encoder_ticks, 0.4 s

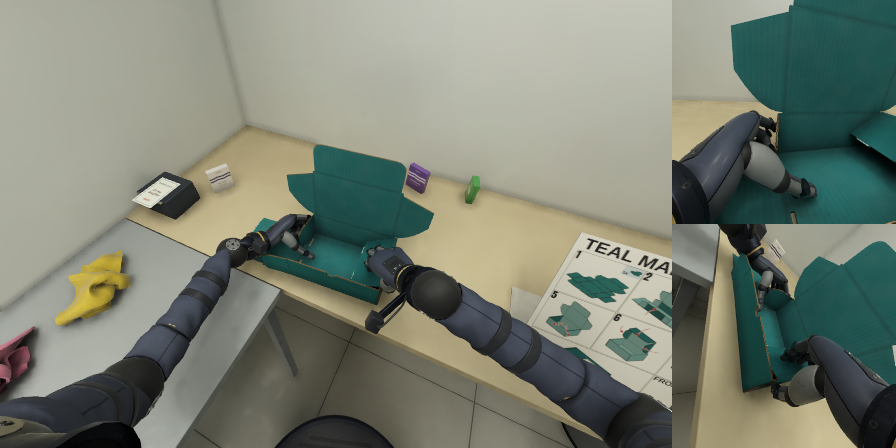R joints 26 34 -56 122 11 -69 27, 459 -62 73, 23 -7 -97, 78 60 15, 46, tips 16 29 125, 21 86 127, 4 93 126, -13 97 121, -28 97 106. L joints 18 21 -18 72 99 -36 -36, 606 123 28, 17 -77 -61, -91 12 -40, 65, tips 29 10 123, 15 -98 126, 6 -43 75, -10 -40 66, -21 -39 60. Torso joints 735. Base. Head 6 49. Camera 124 8 644, 65 7 -75, 10 -99 0
2342,2430,1411,3436,2175,1264,2350,46,16,29,125,21,86,127,4,93,126,-13,97,121,-28,97,106,2249,2290,1838,2865,3175,1640,1642,65,29,10,123,15,-98,126,6,-43,75,-10,-40,66,-21,-39,60,735,0,0,2048,2116,2606

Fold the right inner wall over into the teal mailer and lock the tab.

2420,2517,1397,3362,2477,1456,2143,73,15,2,124,21,90,125,4,89,125,-13,90,121,-28,91,108,2244,2273,1851,2843,3190,1634,1575,50,1,5,121,17,-92,127,6,-43,75,-10,-40,66,-21,-40,59,734,0,0,2048,2115,2604
